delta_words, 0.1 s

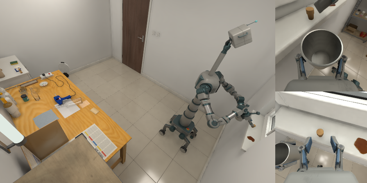R 1281 1055 770, 71 64 -27, -35 0 -94, 59. L 1299 1129 893, -13 49 -86, -99 -1 14, 69. Base. Camera 2193, 6 68 73, 100 -9 0

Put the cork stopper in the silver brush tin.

R right 0 tipaway 0 L left 1 down 3 tipaway 0 close 10 B500500500
